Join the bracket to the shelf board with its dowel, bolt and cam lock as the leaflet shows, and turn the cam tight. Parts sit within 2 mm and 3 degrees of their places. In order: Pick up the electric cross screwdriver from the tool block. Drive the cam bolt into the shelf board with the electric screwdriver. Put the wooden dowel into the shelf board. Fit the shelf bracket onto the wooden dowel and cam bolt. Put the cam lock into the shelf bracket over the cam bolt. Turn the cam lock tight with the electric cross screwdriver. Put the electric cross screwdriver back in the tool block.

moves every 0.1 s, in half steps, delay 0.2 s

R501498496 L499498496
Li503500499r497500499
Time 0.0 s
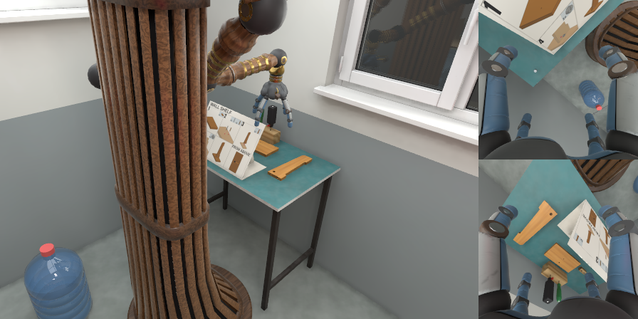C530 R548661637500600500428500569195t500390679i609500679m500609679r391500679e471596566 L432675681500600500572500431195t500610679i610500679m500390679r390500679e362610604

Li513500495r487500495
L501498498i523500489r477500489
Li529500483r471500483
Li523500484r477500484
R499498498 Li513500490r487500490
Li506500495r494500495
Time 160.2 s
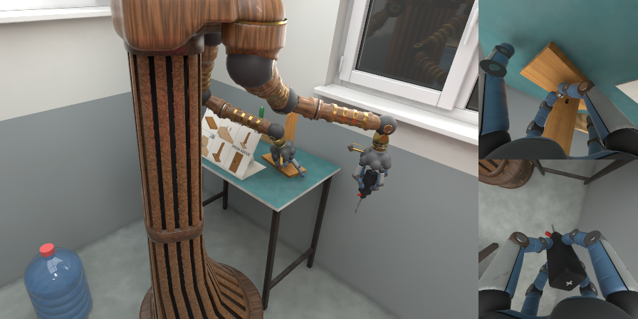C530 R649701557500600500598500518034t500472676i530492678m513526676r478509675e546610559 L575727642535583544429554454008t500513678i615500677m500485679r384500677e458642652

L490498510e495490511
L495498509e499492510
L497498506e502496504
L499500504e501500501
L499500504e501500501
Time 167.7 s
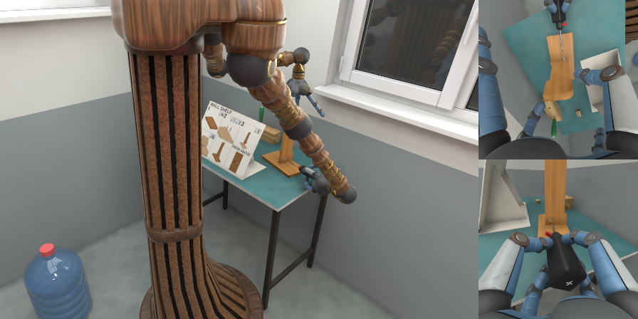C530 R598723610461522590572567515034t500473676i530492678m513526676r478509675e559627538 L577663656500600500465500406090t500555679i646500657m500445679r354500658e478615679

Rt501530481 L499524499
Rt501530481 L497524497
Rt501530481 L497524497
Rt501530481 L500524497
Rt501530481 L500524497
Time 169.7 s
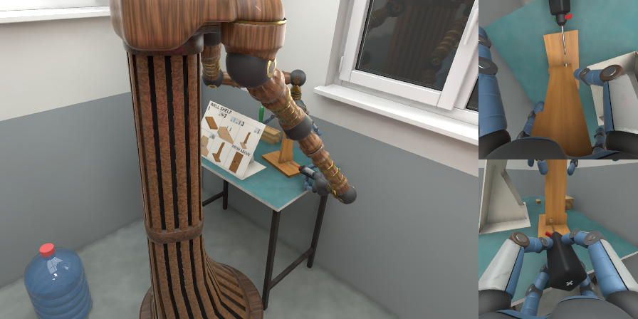C530 R597723610461522590572567515034t500473676i530492678m513527676r478509675e559627538 L577688656501600501466501406090t500555679i646500657m500445679r354500658e473625671

Rt501530481
Rt501530481m490458471
Rt501530481
Rt501530481r536494474
Rt501530481
Rt501530481
R501496501t501530481
Rt501530481
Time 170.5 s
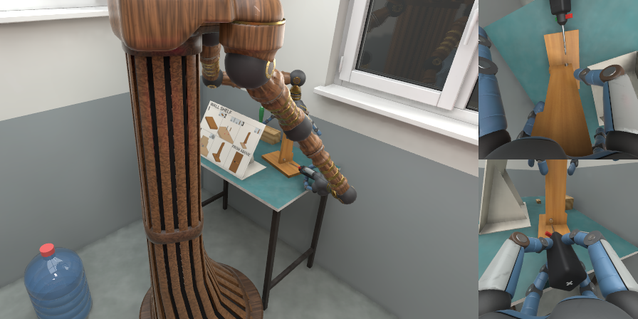C530 R597723610461522590572567515034t500473676i530492678m512527676r478509675e559627538 L577688656501600501465501406090t500555679i646500657m500445679r354500658e473626671

Rt501530481
Rt501530481
Rt501530481
R503496500t501530481
R508486500t501530481
R514474500t501530481
R517470500500502500500t501530481
R514474497501502501500t501530481
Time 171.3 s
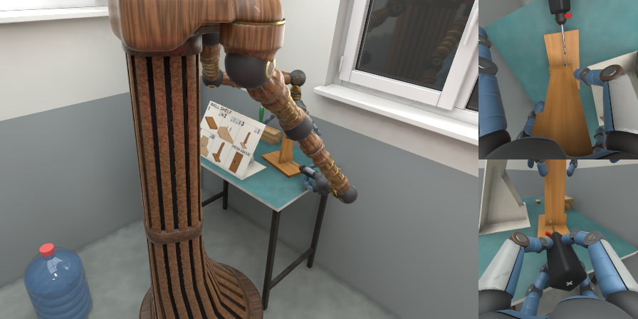C530 R598722610461522590572567515034t500473676i530492678m512527676r478509675e560627538 L577688656501600501465501406090t500555679i646500657m500445679r354500658e473626671

R504500490503502500500t501530481
R494524483503502500500t501530481
R487528488501502501500t501530481
R486520500t501530481
R485510513t501530481
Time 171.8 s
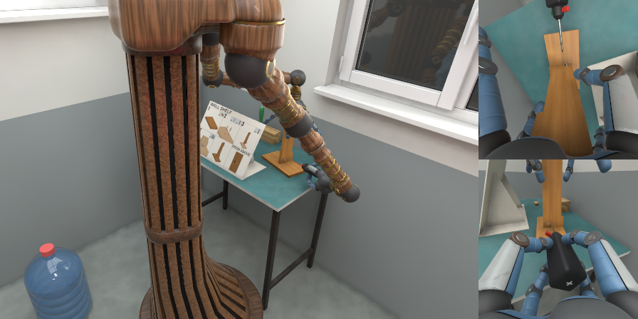C530 R600720608463521591573567514034t500473676i530492678m512527676r478509675e560626539 L577688656501600501465501406090t500555679i646500657m500445679r354500658e473626671

R486506515t501530481
R493502510t501530481
Rt501530481
Rt501530481
Rt501530481
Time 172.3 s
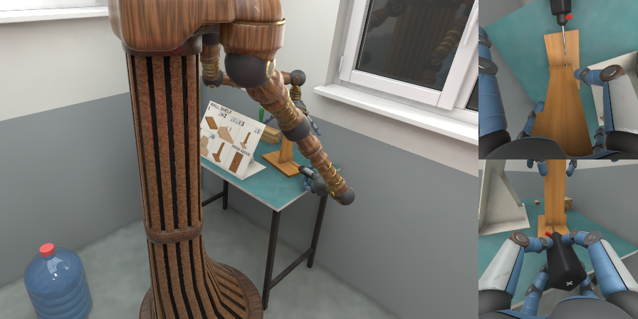C530 R597723610463520591572568514034t500473676i530492678m512527676r478509675e558628538 L577688656501600501465501406090t500555679i646500657m500445679r354500658e473626671

R500494500t501530481
R503478497t501530481
R508466494t501530481
R518474490t501530481
R524492484501500501500t501530481
R508516486t501530481
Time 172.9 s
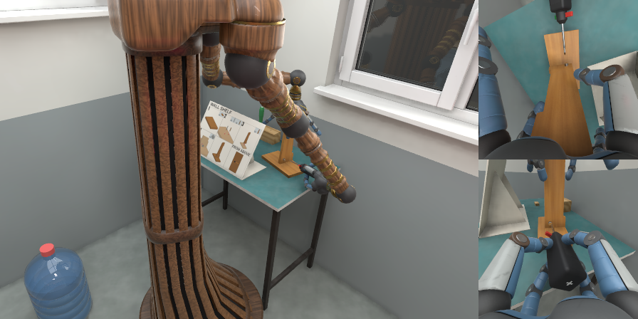C530 R598719609464520591573567514034t500473676i530492678m512527676r478509675e557625542 L577688656501600501465501406090t500555679i646500657m500445679r354500658e473626671

R489530497t501530481
R481524512t501530481
R482510519t501530481e497502500
R489500514t501530481e500496506
R497498506t501530481m491458471e502496504
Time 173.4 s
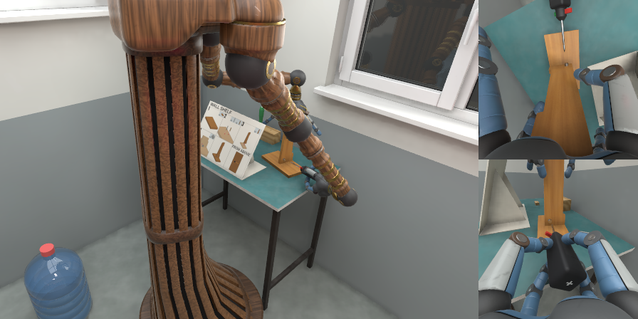C530 R598723608463519591572568515034t500473676i530492678m512527676r478509675e559628537 L577688656501600501465501406090t500555679i646500657m500445679r354500658e473626671

Rt501530481
Rt501530481
Rt501530481
Rt501530481
R500500500t501530481
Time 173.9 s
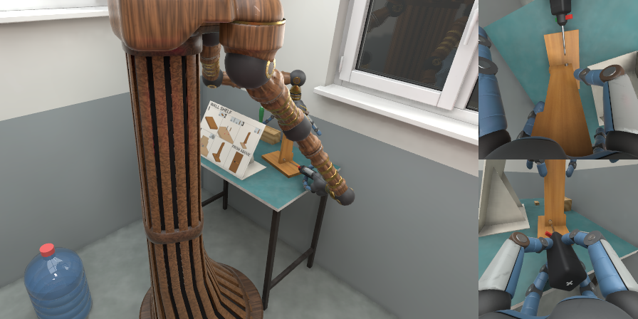C530 R597723610463520591572568514034t500473676i530492678m513527676r478509675e559627538 L577688656501600501465501406090t500555679i646500657m500445679r354500658e473626671

Rt501530481
Rt501530481
Rt501530481
Rt501530481
R500500500t501530481
R496502504t501530481
R488506513t501530481
R485506519t501530481e484512499
R486504517t501530481e483512500
R490502513t501530481e487506502
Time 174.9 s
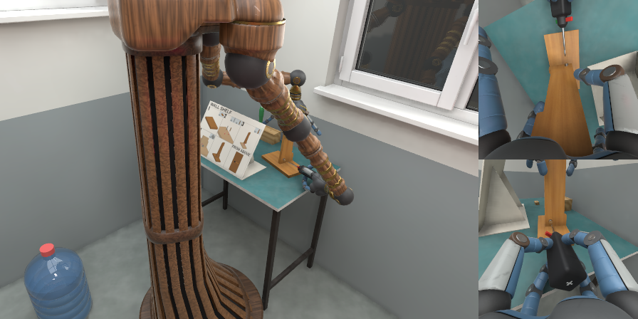C530 R596724611463520591572568514034t500473676i530492678m513527676r478509675e558628538 L577688656501600501465501406090t500555679i646500657m500445679r354500658e473626671

R492498512t501530481
R492498512t501530481
R492500514t501530481
R492500514t501530481
R490498513t501530481
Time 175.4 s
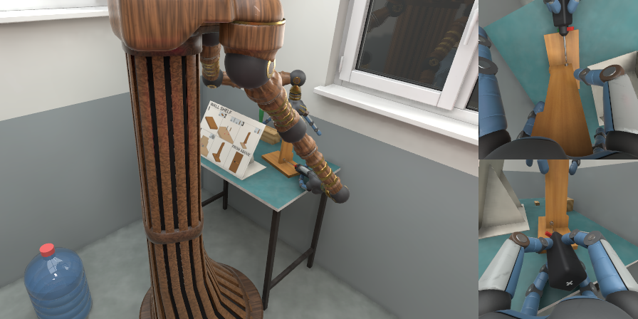C530 R593724616463520591572568514034t500473676i530492678m513527676r478509675e554629539 L577688656501600501465501406090t500555679i646500657m500445679r354500658e473626671

R492498512t501530481
Rt501530481
Rt501530481
Rt501530481
Rt501530481
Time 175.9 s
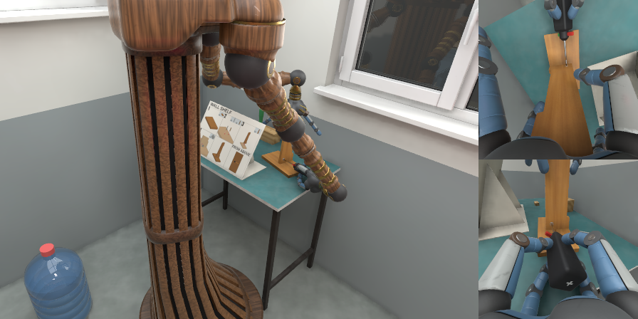C530 R591724618464520591572568514034t500473676i530492678m513527676r478509675e553629539 L577688656501600501465501406090t500555679i646500657m500445679r354500658e473626671

Rt501530481
R497500506t501530481
R495500509t501530481
Rt501530481i450505463
R493498510t501530481
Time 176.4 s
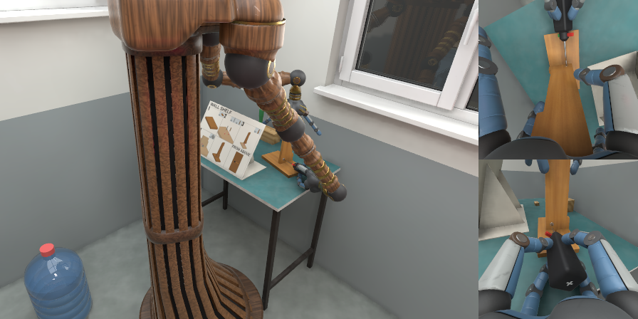C530 R591724618464520591572568514034t500473676i530492678m513527676r478509675e553629539 L577688656501600501465501406090t500555679i646500657m500445679r354500658e473626671

Rt501530481
Rt501530481
Rt501530481
R493498513t501530481
Rt501529481m490457471
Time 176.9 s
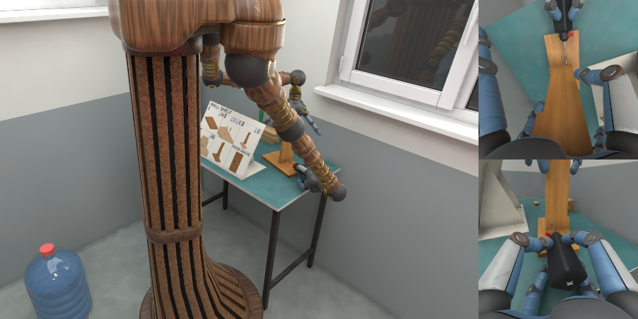C530 R591724618464520591572568514034t500473676i530492678m513527676r478509675e553629540 L577688656502600501465501406090t500555679i646500657m500445679r354500658e473626671

R493498510t501529481r535492474
R493500510t501529481m488457471
Rt501529481i450506463
Rt502529481
Rt502529481i450507463m487457471r534491475
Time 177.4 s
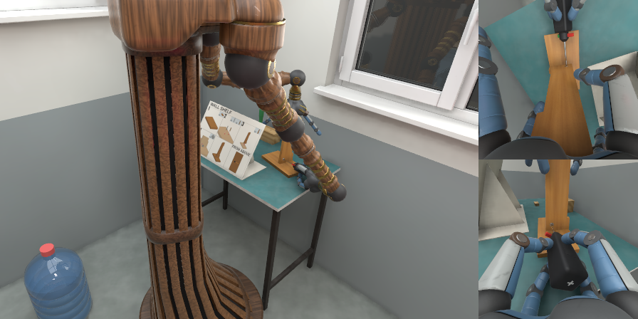C530 R591724618464519591572567514034t500473676i531491678m514527676r479510675e553629540 L577688656502600501465501406090t500555679i646500657m500445679r354500658e473626671

Rt502529482
Rt502529482
Rt502529481
Rt502529481
Rt502529481r534490474
Rt502529481
Rt502529481
Rt502529481i450508462
Rt502529481m486457470
R496500507t502529481
R501500499t502529481
R508500488t502529481
R515500478t502529481
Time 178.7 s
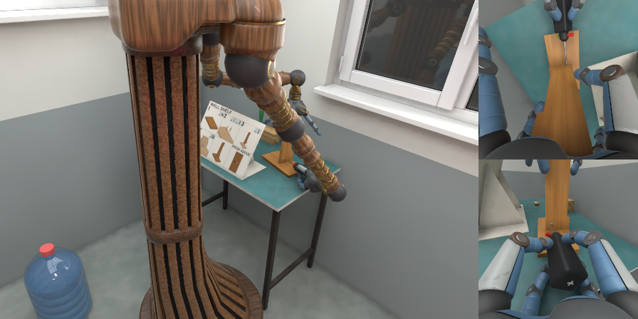C530 R591724618464519591572567515034t500473676i531492678m514527676r479510675e553630539 L577688656502600501465501406090t500555679i646500657m500445679r354500658e473626671

R518500473t502529481r536491474
R515498476t502529481m489457470
R511498483t502529481r536492474
Rt502530481
Rt502530481
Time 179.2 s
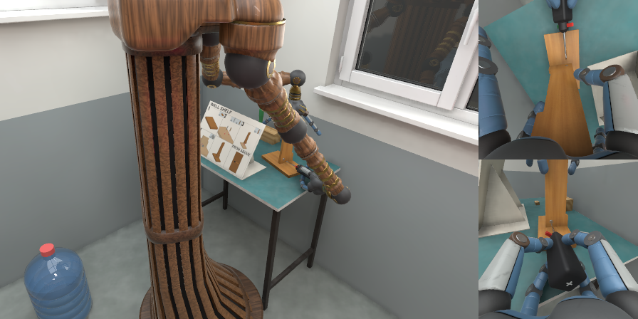C530 R594724613463520591572568514035t500473676i530493678m511527676r478508675e555630538 L577688656501600501465502406090t500555679i646500657m500445679r354500658e473626671

R500500500t502529481m490457470
Rt502530481
R501492499t502530481 L498532496
R501472499t502530481i450506463 L498518496
R511448494496500499500t502530481r536493474 L498500496
R531422485487500496500t502530481e482438568 L498480496e507488510
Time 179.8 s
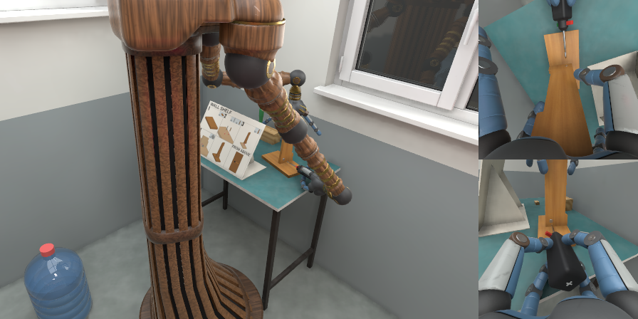C530 R595724612464520591572568514035t500473676i530493678m512527676r478508675e555630538 L577688656501600501465501406090t500555679i646500657m500445679r354500658e473626671

R552406472482500496500t502530481e493426565 L497458494
R571402457476500496500t502530481e507430548 L497434494
R580406441469500495500t502530481e514436535 L497422494
R576408428464502494500t502530481e509440531 L497418494
R567412420462504491500t502530481e502448530 L498414496
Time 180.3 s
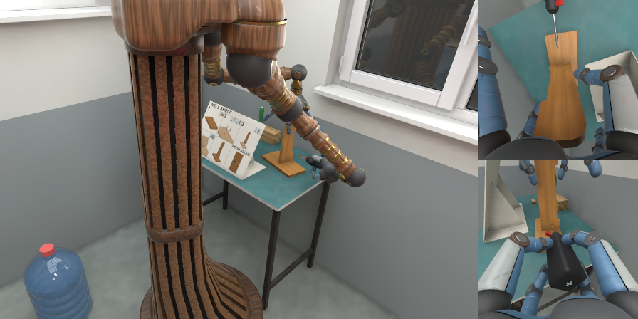C530 R606704606465534588574567503035t500473676i530493678m512527676r478508675e551614555 L577680656501600500465500406090t500555679i646500657m500445679r354500658e474623674

R560412413459504491500t502530481i450505463e498456526 L497402497
R555412409456504491500t502530481e498464520 L482400502500498500500
R550414407454506490500t502530481m491457470e502460518 L447416513500492500500
R547414407454508487500t502530481e512428525 L412442524499486501500
R547414404454508487500t502530481r536494474e525396529 L385470532499480501500
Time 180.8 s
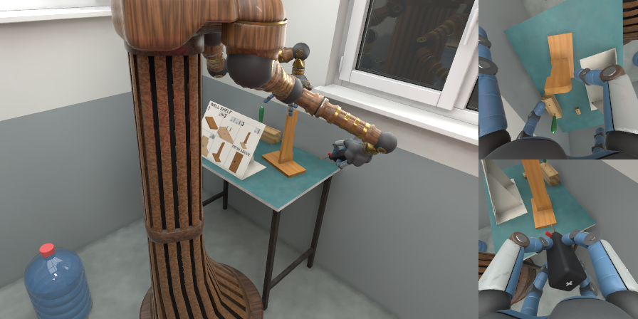C530 R625681584472567569578558476035t500473676i530493678m512527676r478508675e550600563 L575654656501600501466501406090t500555679i646500657m500445679r354500658e477614680

R547412404454508487500t502530481e522412521 L371492535500474503500
R547412404454508487500t501530481e512456508 L369504536500472503500
R550412407456508489500t501530481e510480501 L374508538499470501500
R553412412460508490500t501530481e518488495 L375512536499466501500
R554412416464506488500t501530481e522486494 L377514537500464503500
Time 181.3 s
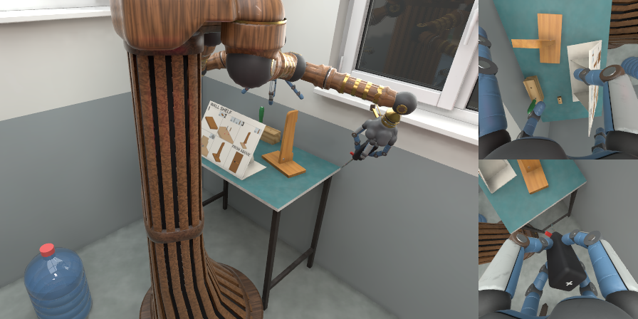C530 R638659557486592537580532450035t500473676i530493678m512527676r478509675e552581569 L545646666501600501485501401090t500555679i646500657m500445679r354500658e449615675

R556408418467506488500t501530481e528486491 L375516536500464503500e391502432
R556406421471506490500t501530481e538482486 L372516539500462503500e382472438
R556406426479504491500t501530481e548474482 L370516539499460501500e389468431
R553412432486504492500t501530481e552460480 L371516538499460501500
R545426444493502496500t501530481e549436483 L374516538500460500500
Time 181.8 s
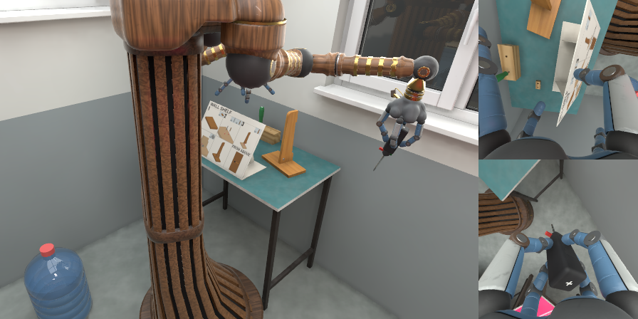C530 R653635534497600507579507438035t500473676i530492678m512527676r478508675e559576567 L512650677501600501519501402090t500555679i646500657m500445679r354500658e415616656

R537440458t501530481e543436483 L374518538501462501500
R525458471t501530481e531464485 L374524535500462503500
R512474481t501530481i450505463e518488490 L375530530500464503500
R505488491t501530481m491457470e507496496 L378542525501466501500
Rt501530481e500498500 L382556518501466501500
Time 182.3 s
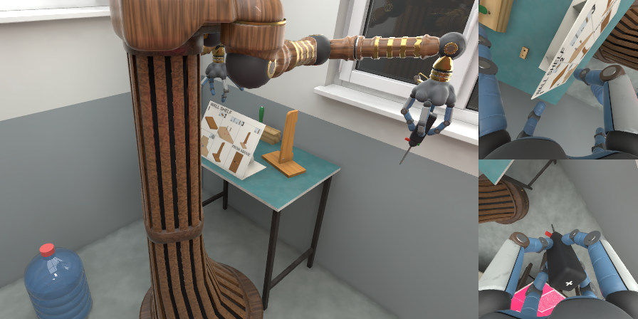C530 R664617521500600501578501437035t500473676i530492678m512527676r478508675e571563562 L477656688501600500554500416090t500555679i646500657m500445679r354500658e393615631

Rt501530481 L390568506500470500500
Rt501530481 L400578499500474500500
Rt501530481r536495474 L413586493501478501500
R498498496t501530481 L427586487503480503500
Rt501530481 L447574483501486501500e517532447
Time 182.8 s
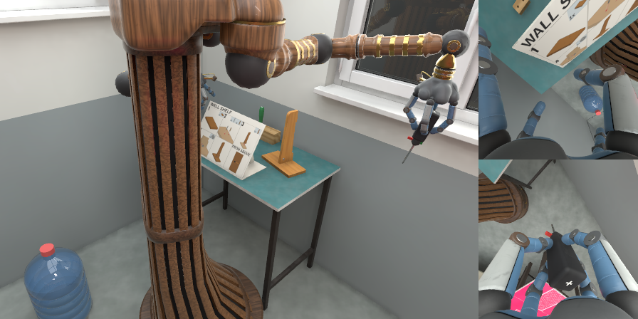C530 R665616520500600500578500437035t500473676i530492678m512527676r478508675e572562561 L445673693501600500577499436090t500555679i646500657m500445679r354500658e386619608

Rt501530481i450504463 L463560484501492501500
Rt501530481 L476542488
Rt501530481m491457470 L484524491
Rt501530481
Rt501530481 L499500499
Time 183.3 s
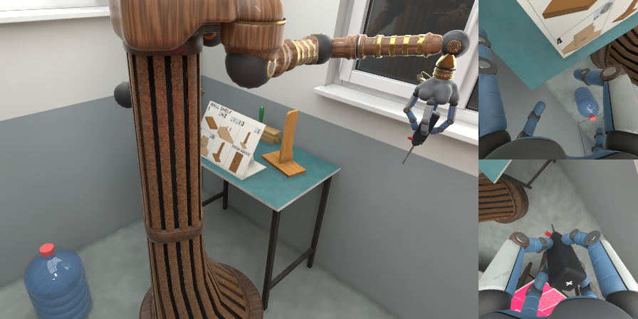C530 R665616520500600500578500437034t500473676i530492678m512527676r478509675e572562561 L431692690501600500584500445090t500555679i646500657m500445679r354500658e389626594

Rt501530481
Rt501530481
Rt501530481
Rt501530481
R497496494t501530481
R496496493t501530481
Rt501530481
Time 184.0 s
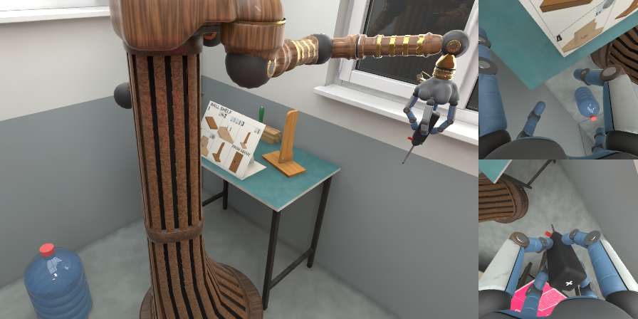C530 R665616520500600500578500437034t500473676i530492678m512527676r478509675e572562562 L431693690500600501584500445090t500555679i646500657m500445679r354500658e389626593

Rt501530481
Rt501530481
hold
B500500502
B500502509
B500505519
B500508528
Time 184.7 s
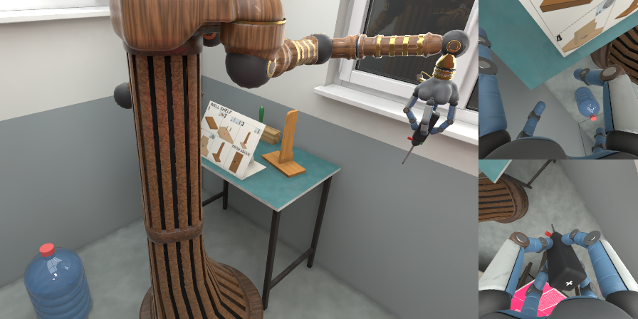C530 R665616520500600500578500437034t500473676i530492678m512527676r478509675e572562562 L430693690500600501584500445090t500555679i646500657m500445679r354500658e389626593

B500510536
B500512545
B500514552
L499498496 B500516559
B499518565
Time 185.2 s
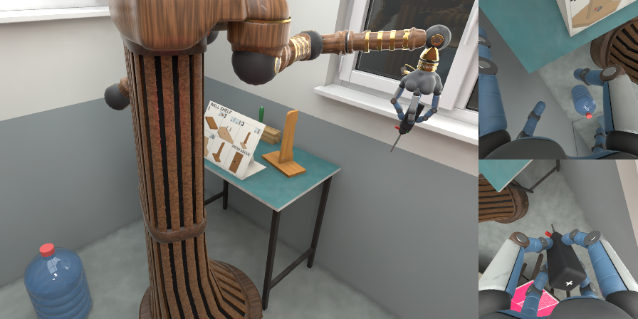C530 R663616543500600501584500445034t500473676i530492678m512527676r478509675e565562578 L413693688500600501589500454090t500555679i646500657m500445679r354500658e380626587

R498496497 B499519570
B499520574
B499521578
B499521579
B499521580
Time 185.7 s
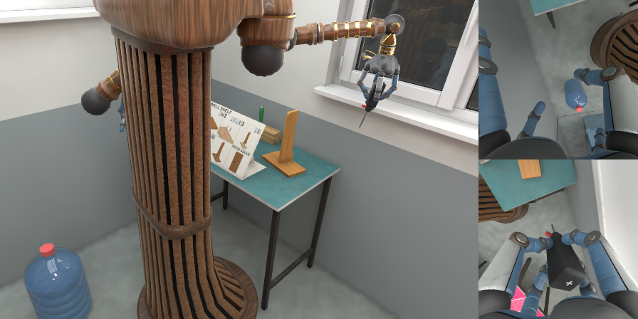C530 R646616604500600500595500470034t500473676i530492678m512527676r478509675e544562608 L365693675500600501598500480090t500555679i646500657m500445679r354500658e362626570

L501498496 B499521579
B499521578
B499520576
B499519572
B499518567
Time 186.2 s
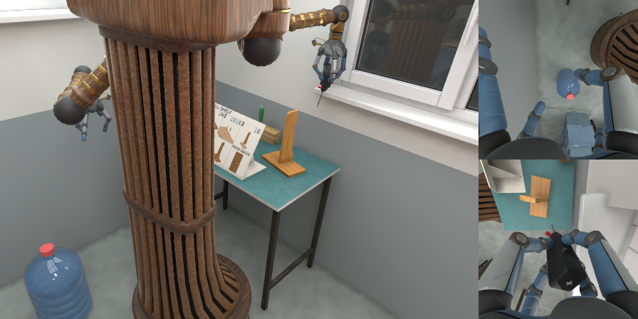C530 R608616663500600500600500500034t500473676i530492678m512527676r478509675e510562636 L319693646500600501599500510090t500555679i646500657m500445679r354500658e348626545

B499517561
B500515555
B500513548
B500510540
B500508531
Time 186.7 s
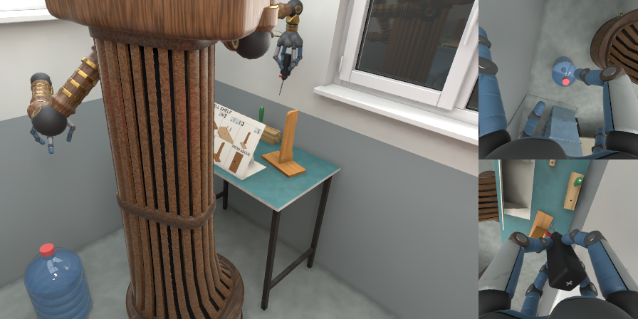C530 R565615701500600500597500525034t500473676i530492678m512527676r478509675e476562651 L289694613500600501594500535090t500555679i646500657m500445679r354500658e342626522

B500506522
B500504513
hold
hold
hold
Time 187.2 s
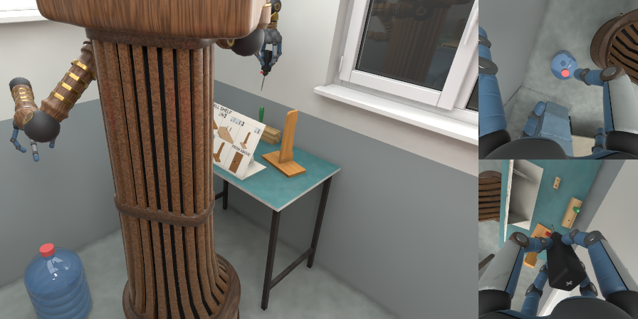C530 R544616714500600500593500536034t500473676i530492678m512526676r478509675e461563654 L279694597500600501590500544090t500555679i646500657m500445679r354500658e342626512

hold
hold
R504512499t501530481i451504463m492457470
R510532502502498499500
R517562506505496497500
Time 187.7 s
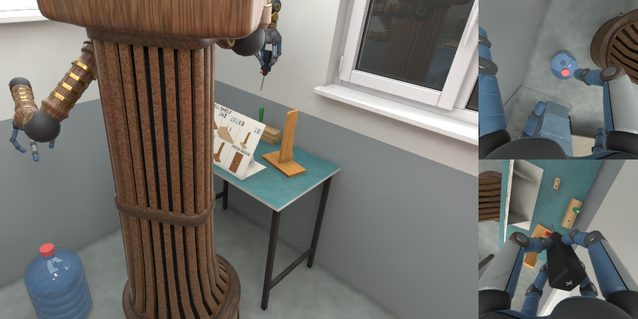C530 R544616714500600500593500536034t500473676i530492678m512527676r478509675e461562654 L279693597500600500590500545090t500555679i646500657m500445679r354500658e341626512

R522586511506494493500e503552495
R524606512509492490500e497564487
R520614511511492488500e492576480
R516616510511490488500e493580476
R516612510511490488500e497574477
